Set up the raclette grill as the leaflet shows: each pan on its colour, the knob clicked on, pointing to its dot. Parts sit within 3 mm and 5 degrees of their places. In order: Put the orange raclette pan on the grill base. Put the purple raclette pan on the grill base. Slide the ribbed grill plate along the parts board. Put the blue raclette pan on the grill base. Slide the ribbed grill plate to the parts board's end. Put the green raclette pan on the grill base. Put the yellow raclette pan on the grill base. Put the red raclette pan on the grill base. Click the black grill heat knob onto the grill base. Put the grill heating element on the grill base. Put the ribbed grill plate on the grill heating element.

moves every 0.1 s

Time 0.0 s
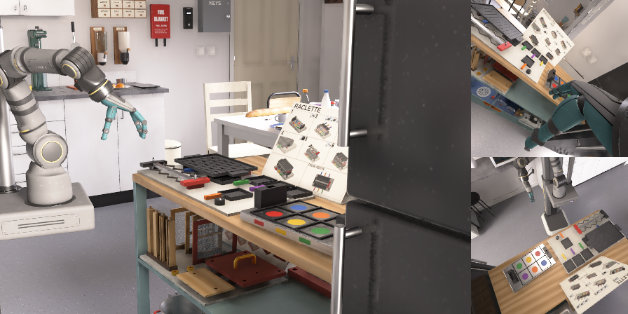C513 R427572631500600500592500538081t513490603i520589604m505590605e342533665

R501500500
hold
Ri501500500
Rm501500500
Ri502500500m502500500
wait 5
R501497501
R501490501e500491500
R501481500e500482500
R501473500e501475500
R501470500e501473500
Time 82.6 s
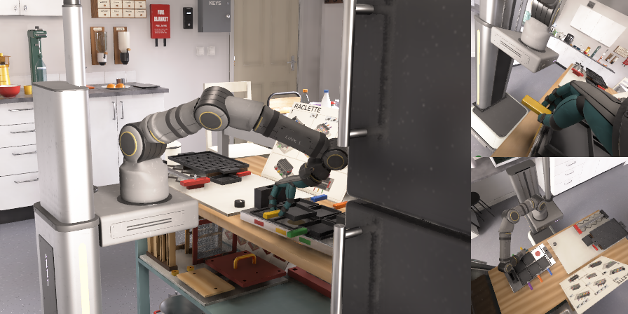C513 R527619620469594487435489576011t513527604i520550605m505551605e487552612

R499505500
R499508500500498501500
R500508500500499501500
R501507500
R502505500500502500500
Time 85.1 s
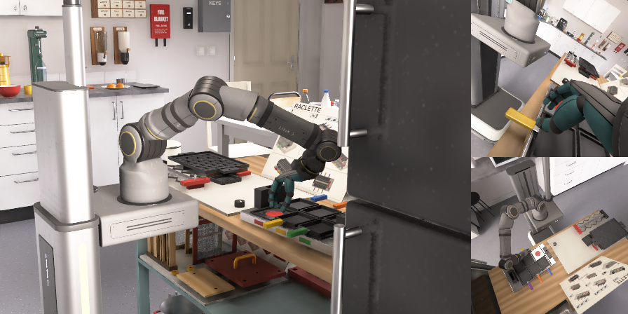C513 R528615627474596487449497586026t513520604i520558605m505559605e484546612

R509460569496527505500t500501500i500499500m500499500
R511470578496531506500t500505499i500498499m500497499
R511479581496532505500t500499500i500501500m500501500
R511488581496533505500i500501500
R510494579496534504500i500501501
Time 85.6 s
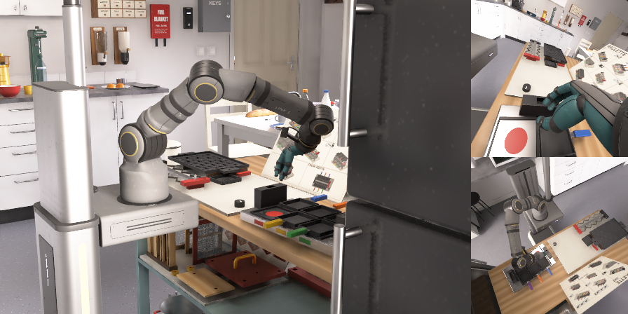C513 R531605660463593494490502600023t513522604i520558605m505557605e482537620

R509498577497534503500
R508499574497534502500
R507499571497534502500
R506500568497534502500
R504500565497534501500
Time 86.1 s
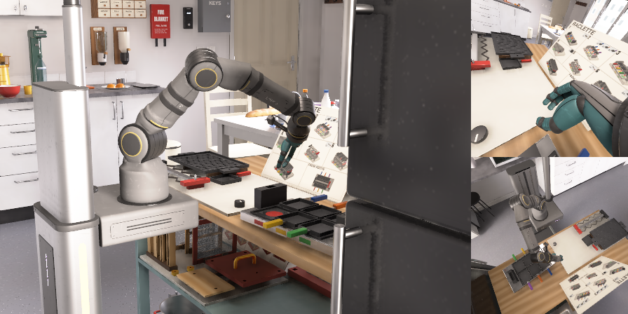C513 R533604691460591508538508592024t513521604i520558605m505558605e479530631

R503500563498533500500
R501500560498533499500
R499500557498534498500
R497501554498534498500
R496501552499534498500
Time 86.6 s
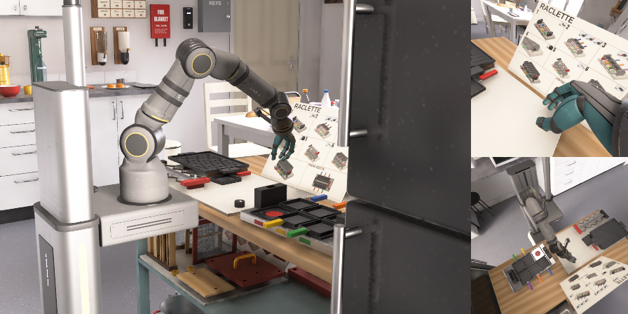C513 R532605716468592523577511563024t513521604i520558605m505558605e473524644

R494501550500533497500
R493500548500533497500
R491499545500532497500e472495547
R490498542501531496500
R489498539501530496500
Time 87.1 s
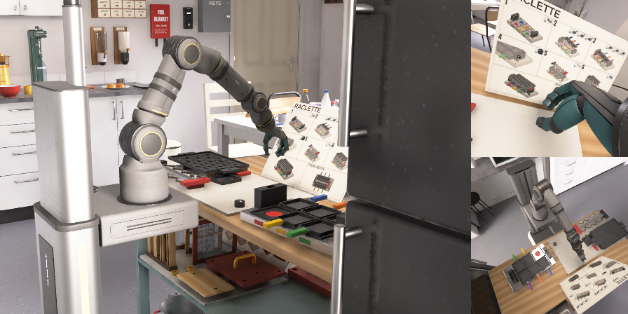C513 R528605735484593534597509521024t513521604i520558605m505558605e463521663

R488498539501530495500
R486498538501532495500
R485498538501533495500
R483499538502533494500
R481500538502533494500
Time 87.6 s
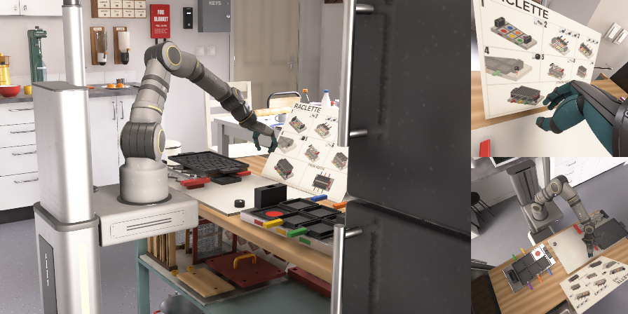C513 R522605751505592538597505475024t513521604i520558605m505558605e447527683

R478507537502533494500
R476517536502533495500
R474530533502532495500
R474540531503530495500
R477541526503526496500
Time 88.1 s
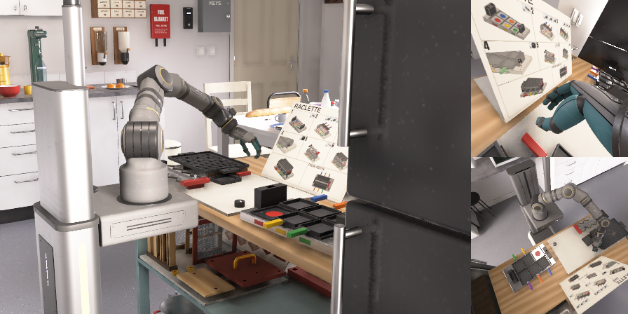C513 R512615766529590533575500434024t513521604i520558605m505558605e438546701

R481535520502520497500
R487525512501514498500
R492516507501508499500
hold
hold
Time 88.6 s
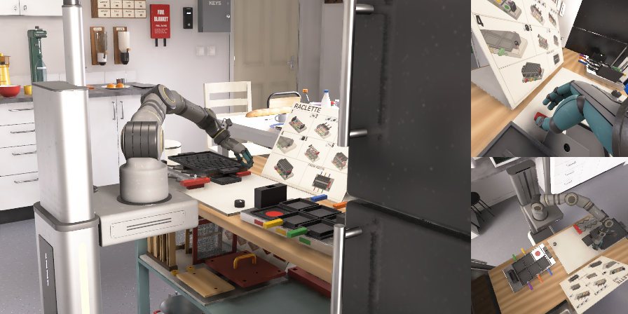C513 R507624770537588529563500422024t513521604i520558605m505558605e439561708

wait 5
R501499498
hold
hold
hold
R501500499
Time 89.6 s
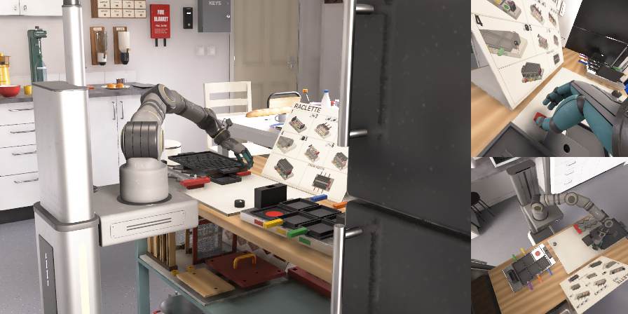C513 R508624770537588529563500422024t513521604i520558605m505558605e439560708

R501504499500501500500
R501508499
R501512499
R501514499t500502501i500497500m500498501
R501514499t500504501i500494500m500496501
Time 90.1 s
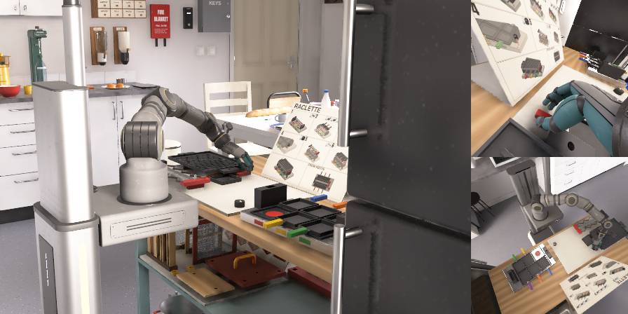C513 R508628770537588529562500422023t513522605i520556606m505557605e440563708

R501511499t500505500m500495500
R500507500t500506500i500495500m500494500
R500505500t500505499i500497499m500497499
Rt501515495i499493497m500493497
Rt502525489i498488495m500489494
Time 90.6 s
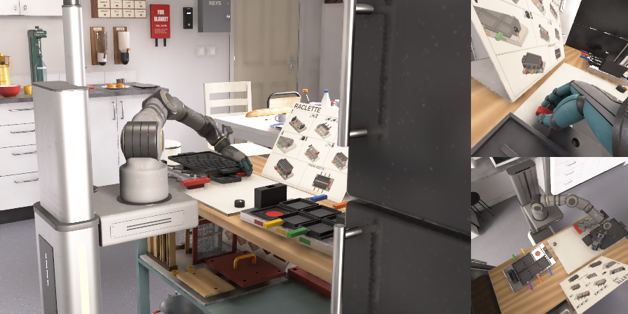C513 R508631770537588529562500422012t513528604i520551605m505552605e440565709

Rt503525489i498487495
Rm499489495
hold
R501499499t502522490
R501499498t502520492i497489496m499490496
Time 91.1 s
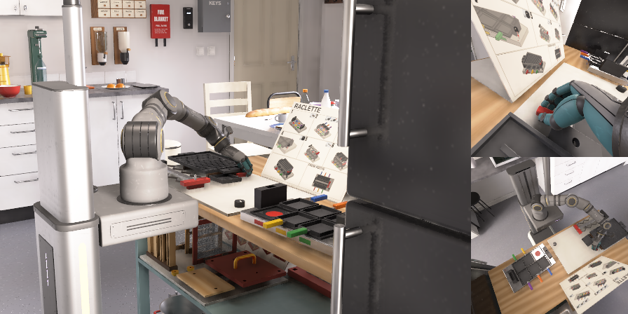C513 R508631770537588529562500422010t513528604i521551605m505551605e440565709

R502499496t502519493m500491496
R504499493t502518493i498490497
R507499490
R510499485t502517494m499492497
R512499482t502516494i498491497
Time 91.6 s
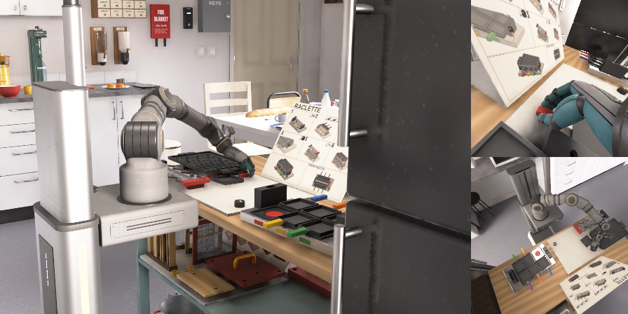C513 R510631766537588529562500422011t513528604i521551605m505551605e440562708

R512499481m499493497
R510500484t502515495i498492497
R507500488
R505500493
R503499496t501508498i499496499m500497499
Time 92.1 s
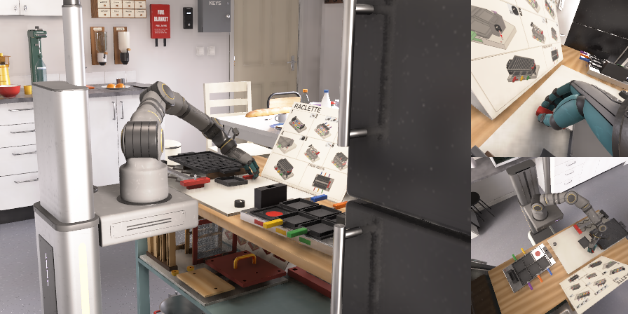C513 R514631761537588529562500422011t513527604i520551605m505551605e439558707

Rt500501500i500500501m500500501
Rt500499500i500501500m500501500
Ri500502500m500502500
Rt500499499i500502499m500503499
Rt500498500i500503500m500503500
Rt500493500i500506500m500506500
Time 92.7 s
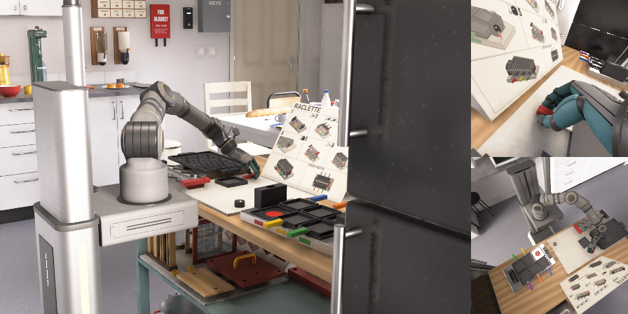C513 R514631761537588529562500422017t513525604i520554605m505554605e439558707

Rt500494500i500506500
hold
hold
hold
hold
R499499498
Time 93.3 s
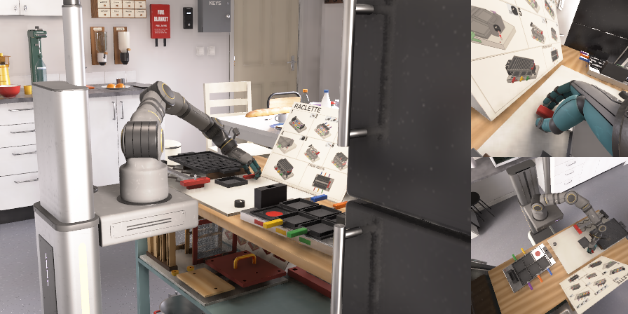C513 R514631761537588529562500422028t513519604i520560605m505559605e439558707

R496499495
R492499492501500500500
R487499489
R486498488
R487498489
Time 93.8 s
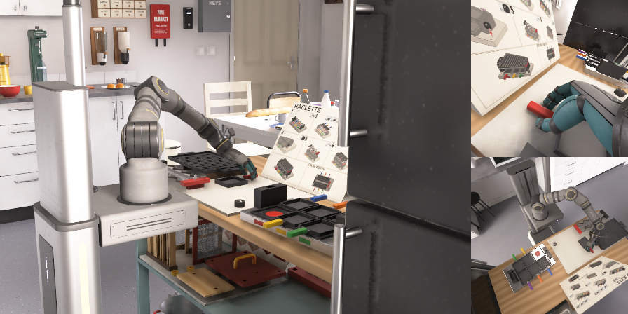C513 R509631757537588530562500422028t513519604i520560605m505559605e435555706

R491499491e494490496
hold
hold
hold
hold
R499500501500501500500t500503500i500498500m500498500
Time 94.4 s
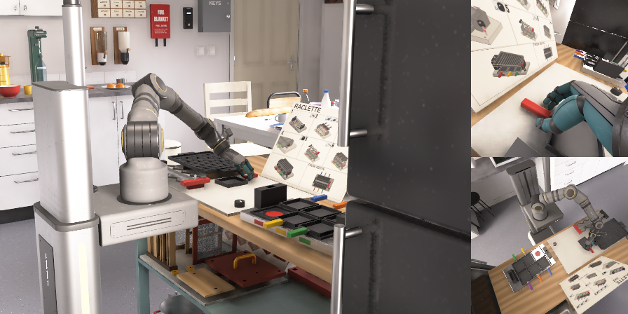C513 R508631756537588530562500422028t513519604i520560605m505559605e433552704

R499501502499502501500t500505500i500492500m500495500
R499501502i500490500
Rt500504500i500495500m500495500
Rt500503500i500496500m500495500
Rt500503500
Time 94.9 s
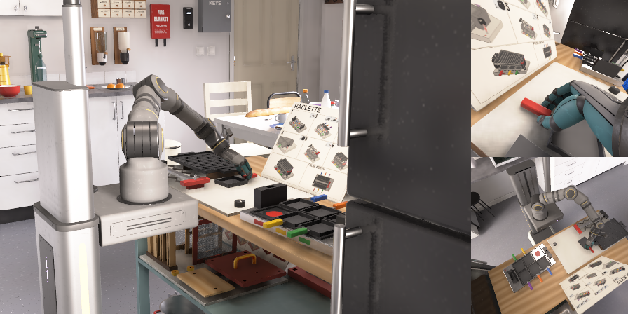C513 R507631756537589528561500421016t513524604i520552605m505553605e434553705

Rt500504500
Rt501511497i499494498m500496498
Rt502522491i498488495m500490495
Rt503527487i497486493m500487493
R500496499t502523490i498488495m499489495
R500490499i497487495m499488495
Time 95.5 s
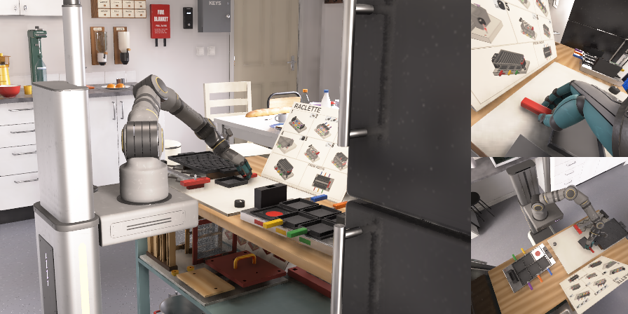C513 R507631756537589528561500421010t513527604i520550605m506551605e434553705

R501478499t503524490i498486495
R501464499t503523490
R502455497500497500500t503521492i498488496m499489495
R504453494500494500500t502518493i498490496m499490495
R505461492500492500500t502516495i498491497m499491496
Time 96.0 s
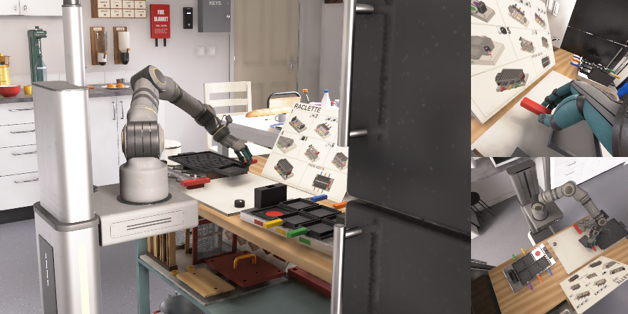C513 R507617756536589529563500423011t513527604i520550605m506551605e433545701

R505473493500493500500t502514495i498492497m499492496
R503485496t502513496m499493497
Rt502513496i499493498
hold
Rt502515496
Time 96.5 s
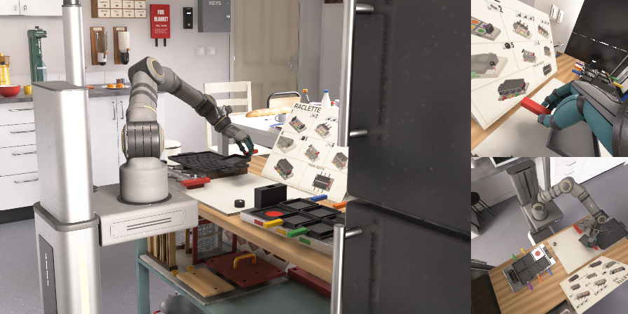C513 R508610754534589532568500427011t513526604i520550605m506550605e433539697

Rt502515495i498492497
hold
R501498498500499500500t502513496i498493498
R504492496500496500500
R508485493500491501500
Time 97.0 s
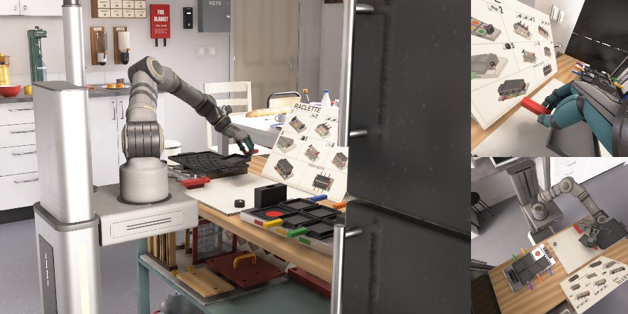C513 R509609754534589532569500428011t513526604i520550606m506550605e433538696

R514479489499484501500
R519478484498477502500
R521482481498471502500t502511496m499494497
R521488478499468502500i499494498m499495498
R519494477499467502500t501511497
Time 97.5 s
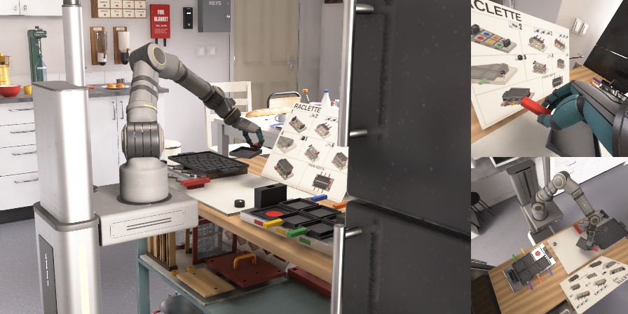C513 R516602748520590539589500454012t513526604i520550606m505550605e436527685

R518497477499467502500t501514496i499493497m500494497
R516498476500467502500t502516495i499491497m500493497
R514497476500467502500
R512496477500470502500
R510495479501474502500i498492497
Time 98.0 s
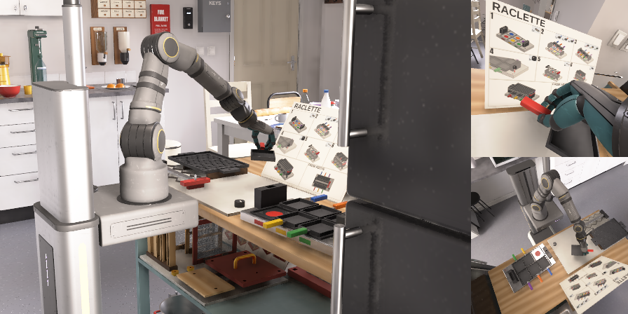C513 R521602739497591542600503501011t513526604i520550606m506550605e448519670

R508496481501476502500t502514495
R507496481501477501500e525498465
R506496481501478501500e522501468
R506497480501477502500e521503470
R505497477501474503500t502515495
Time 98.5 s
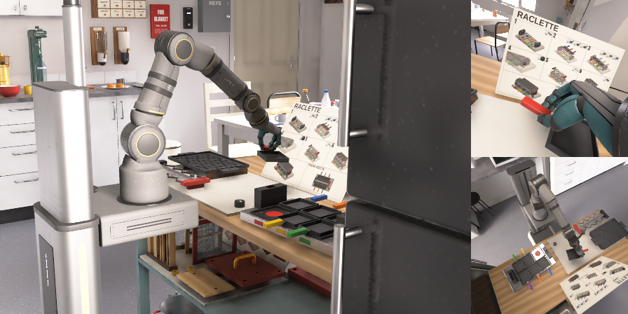C513 R524601730482591538594505534011t513526604i520550605m506550605e459518656

R505496473502470503500
R504495469503467503500t502516495i499491497
R503496465504466503500
R501497462505466503500
R499498459505466504500
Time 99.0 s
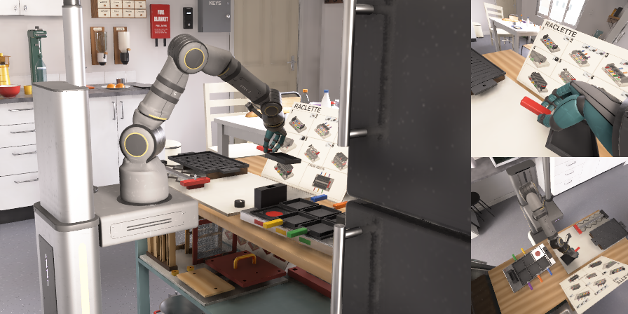C513 R525600717463589528569506572011t513526604i520550606m506550605e469521643

R497498456504466503500
R496499453504466503500t501514495i498493497
R494500449504466502500
R492501446504466502500
R490501442505466502500
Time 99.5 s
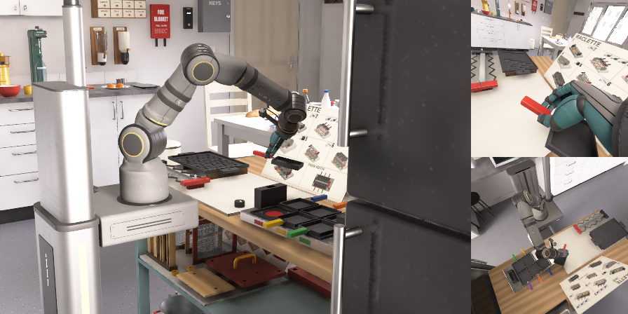C513 R524599696452587512527502596011t513526604i520550605m506550605e477528634

R488502439505466501500t502517494i499491497m499492496
R486502436505466501500t502518494i499490497m499491496
R485503433505465500500
R484504430504465499500
R483505427504466499500i498491497m500492496
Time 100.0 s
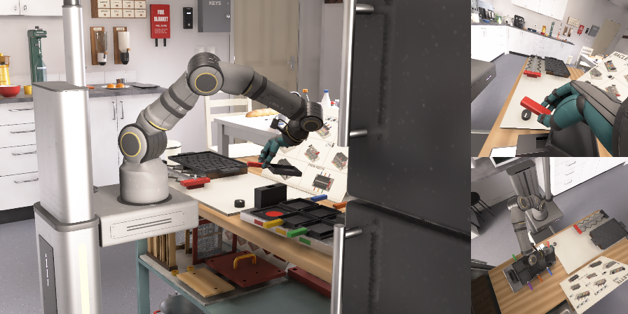C513 R519601668451587494478495597011t513526604i521549605m505550605e481533627

R483504428504467498500t502516495i498492497m500493496
R484505431504470498500t502515495i498493497
R487510443503475498500t501514496m499494497
R491518456502481499500t501513496i499493498
R494529472500487500500t501515495m499493497
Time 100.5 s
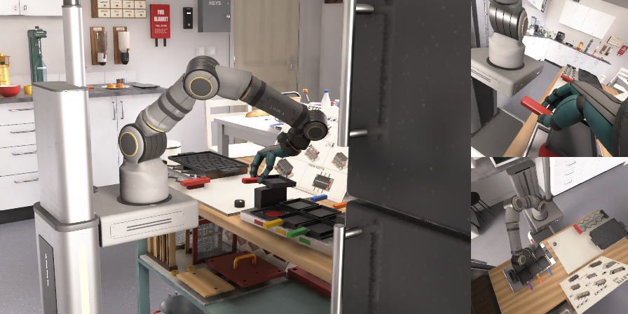C513 R514604641460590481442491581011t513526604i520550605m505550605e479535621

R497537484500492500500t502516495
R498537493i498492497
R499531498t501515495
R500521500t501514495m500494497
R500512501i499493497
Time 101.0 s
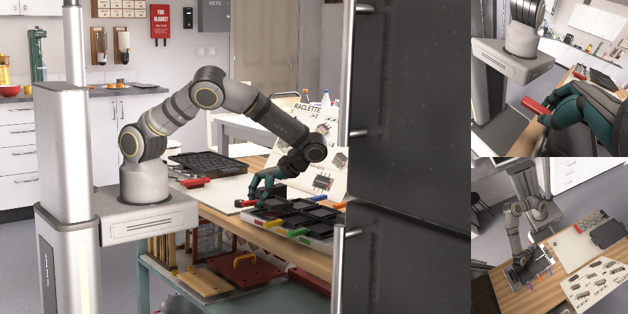C513 R513618637461590479436491576011t513526604i520550605m505550605e484541618

hold
Rt502515495i499492497m500493497
R501500500t502517494i498491497m500492496
Rt502518494m499491496
hold
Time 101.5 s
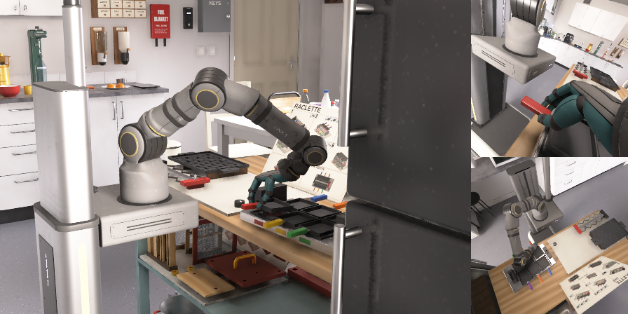C513 R513620637462590479436491576011t513526604i520550605m505550605e484541618

Ri499490497
hold
Rt502517494m500493496
R499500501t501516495i498492497m500493497
Rt501515495i498493497m500494497
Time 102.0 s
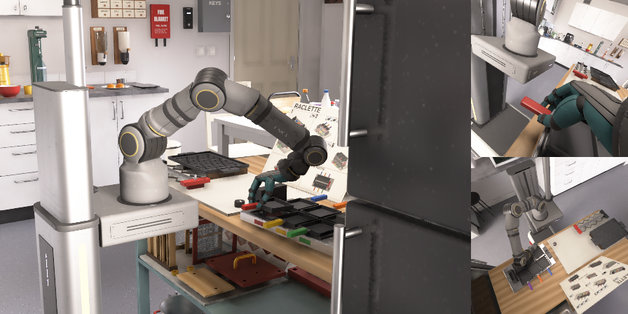C513 R513620637462590479436491576011t513526604i521549606m504550605e484541618

Rt501514495
Rt501513496
Rt502514495
Rt502516495i498492498m500493497
Rt502517494i498491497
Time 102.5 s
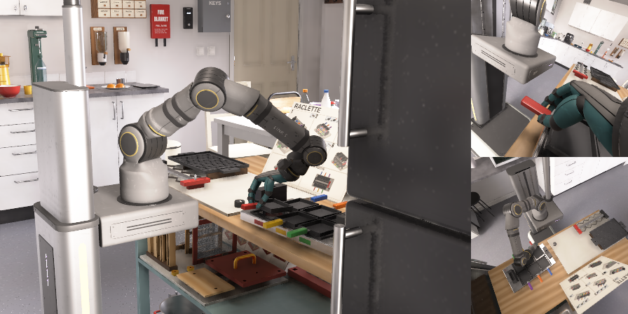C513 R513620637462590479436491576011t513526604i520550605m505550605e484541618

R500500500501500499500m500492496
R500501500503500498500
R500503500505500498500t502516495m500493497
R500506500505499498500
R500508500504500499500
